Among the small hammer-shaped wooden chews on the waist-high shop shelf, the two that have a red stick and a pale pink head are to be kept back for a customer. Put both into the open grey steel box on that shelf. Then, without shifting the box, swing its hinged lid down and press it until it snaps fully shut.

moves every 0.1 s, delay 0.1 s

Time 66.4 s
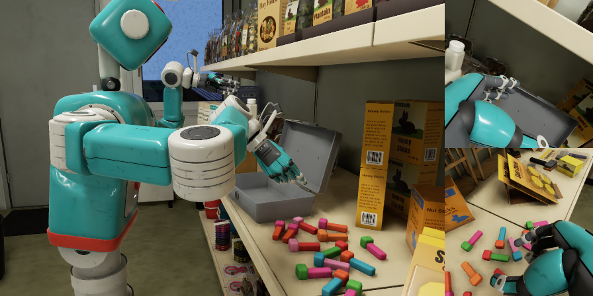C512 R535544398564566540528529409022t510509582i510554583m504529549r494527544l486526540e494525352 L506503483580519442443490418064t510508581i514431582m503430583r492430580l481431568e459545501

R486517504491510512500e508494520
R488519504492509511500e507496521
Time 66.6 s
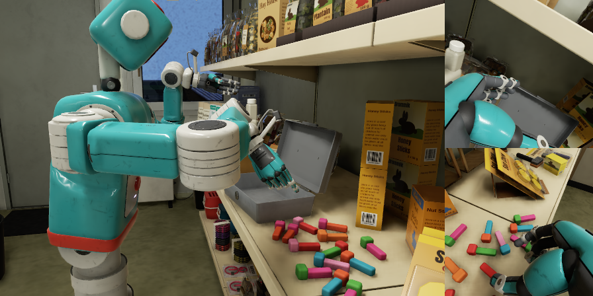C512 R532548399560574531519524405022t510509582i510554583m504529549r494527544l486526540e495523356 L506503483580519442443490418064t510508581i514431582m503430583r492430580l481431568e459545501

R491521504493508510500e506498521
R493523504493507509500e505500519
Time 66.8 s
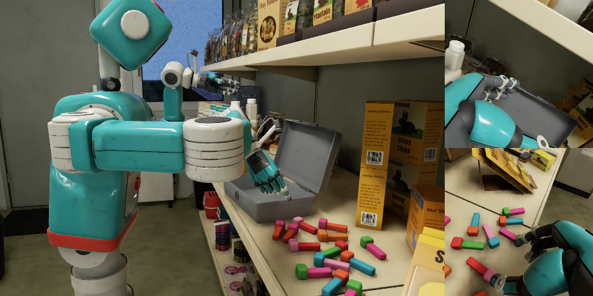C512 R530552400556580522511520403022t510509582i510554583m504529549r494527544l486526540e497522360 L506503483580519442443490418064t510508581i514431582m503430583r492430580l481431568e459545501

R497523503495505507500e504501517
R501521502498503504500e502502511
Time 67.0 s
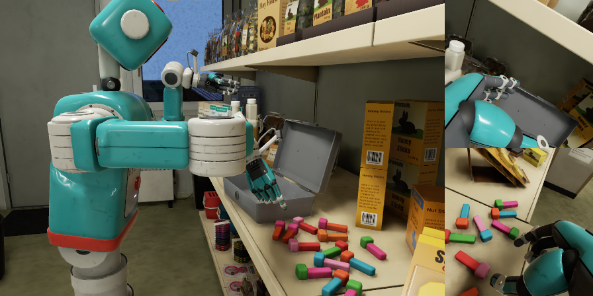C512 R529558401551584515505515401022t510509582i510554583m504529549r494527544l486526540e498522364 L506503483580519442443490418064t510508581i514431582m503430583r492430580l481431568e459545501

R501513500499502502500e501502506
hold
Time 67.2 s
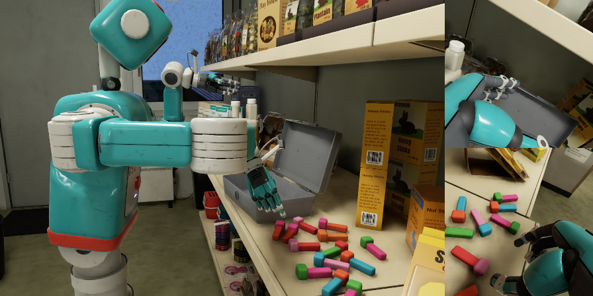C512 R529562401550586513502514401022t510509582i510554583m504529549r494527544l486526540e498522366 L506503483580519442443490418064t510508581i514431582m503430583r492430580l481431568e459545501

hold
hold
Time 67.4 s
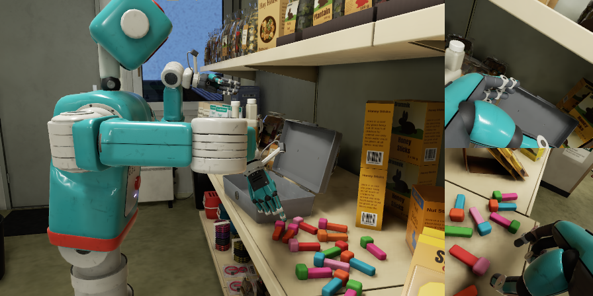C512 R529562401549586513502514401022t510509582i510554583m504529549r494527544l486526540e499522367 L506503483580519442443490418064t510508581i514431582m503430583r492430580l481431568e459545500

hold
hold
hold
R498499499
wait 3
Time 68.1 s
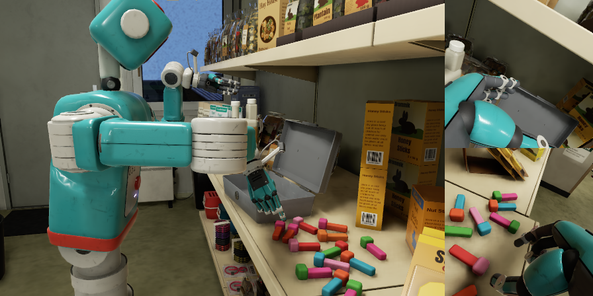C512 R529562401549586513502514401022t510509582i510554583m504529549r494527544l486526540e499522367 L506503483580519442443490418064t510508581i514431582m503430583r492430580l481431568e459545501

R504508500i500499500e501501505
R508517501e501499507
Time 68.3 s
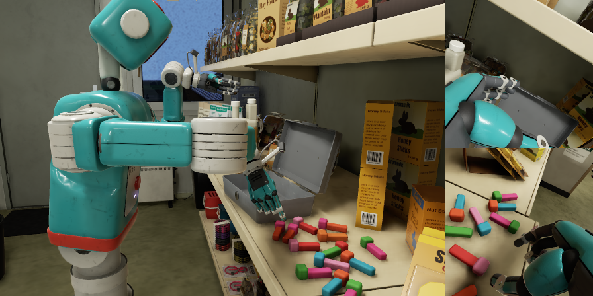C512 R529563401549586513502514401022t510509582i510554583m504529549r494527544l486526540e499522367 L506503483580519442443490418064t510508581i514431582m503430583r492430580l481431568e459545501

R511522501e501502509
R511523501
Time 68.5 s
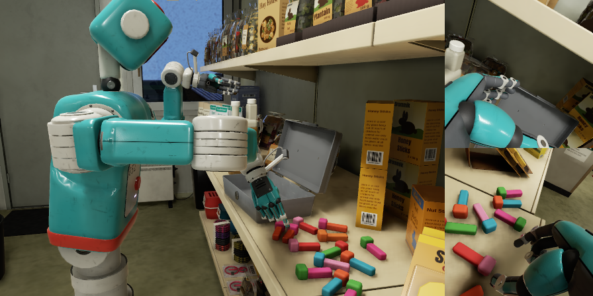C512 R532567402549586513502514401022t510509582i510553583m504529549r494527544l486526540e499522368 L506503483580519442443490418064t510508581i514431582m503430583r492430580l481431568e459545501

R509523500501501500500
R506521500t500501500i500499500
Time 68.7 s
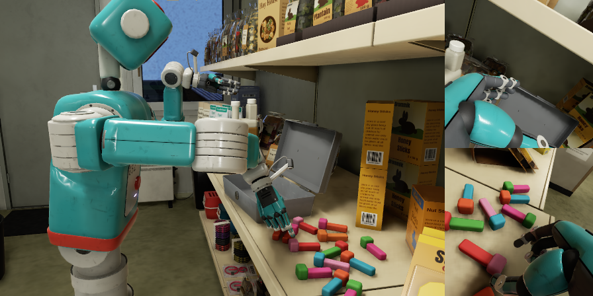C512 R534572402549586513502514401022t510509582i510553583m504529549r494527544l486526540e499524370 L506503483580519442443490418064t510508581i514431582m503430583r492430580l481431568e459545500

R504517500t500507499i500493499m500500499r500500499l500500499
R502513500t500501500i500499500r500499500l500499500
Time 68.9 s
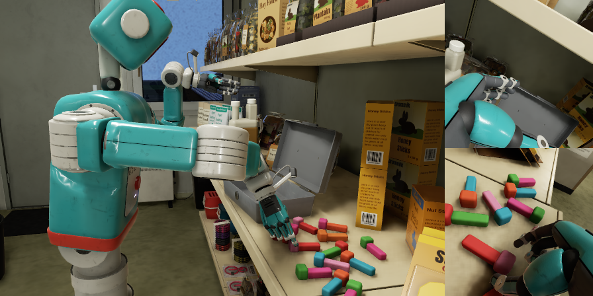C512 R536577402549586513501514401021t510509582i510552583m504529549r494527544l486526540e499527372 L506503483580519442443490418064t510508581i514431582m503430583r492430580l481431568e459545501

R500507499t500507499i500493499r500500499l500500499
Rt500499500i500502500m500500501r500500501l500500501
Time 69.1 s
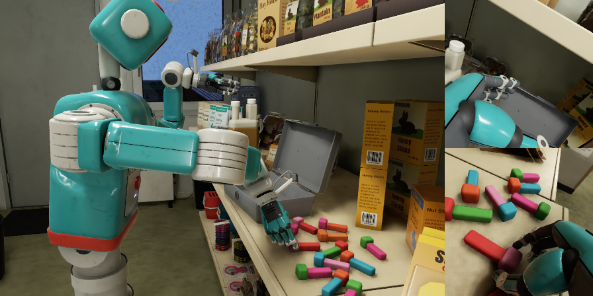C512 R537579403549586513501514401017t510512582i510549582m504529548r494526543l486526539e499529373 L506503483580519442443490418064t510508581i514431582m503430583r492430580l481431568e459545501

Rm500500501l500500501
Rt500503501i500497501l500500501
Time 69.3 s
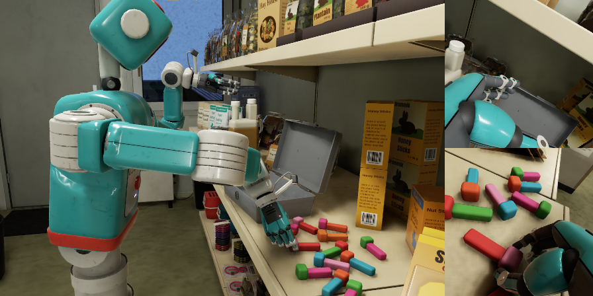C512 R536580403549586513501514401015t510513582i510548582m504529549r494526544l486526539e499529373 L506503483580519442443490418064t510508581i514431582m503430583r492430580l481431568e459545501

R499500499t500504500i500496500
Rt500505500i500496500r500500499l500500499
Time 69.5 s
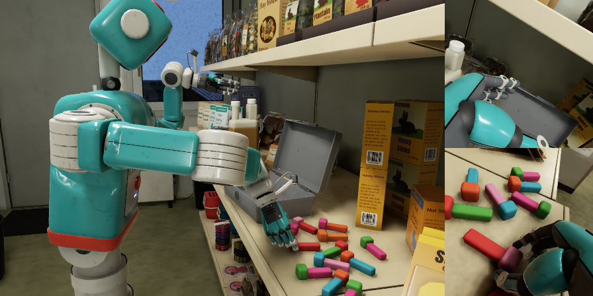C512 R536580403549586513501514401014t510514582i510548583m504529549r494526544l486526540e499529373 L506503483580519442443490418064t510508581i514431582m503430583r492430580l481431568e459545501

Rt500505500i500495500
Rt500503500i500498500
Rt500509498i501491498m500500499r500500499l500500499
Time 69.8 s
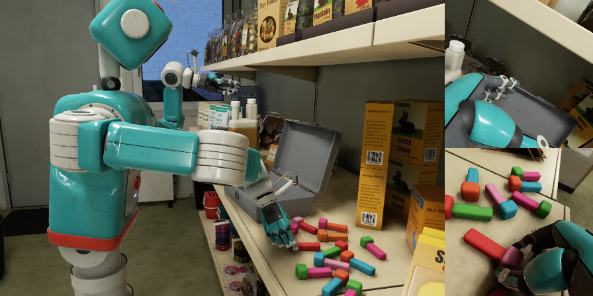C512 R536580403549586513501514401011t510516583i510546583m504529549r494526543l486526539e499529373 L506503483580519442443490418064t510508581i514431582m503430583r492430580l481431568e459545501

Rt501515495i502485495m500500498r500500498l500500498
Rt502518494i503483494
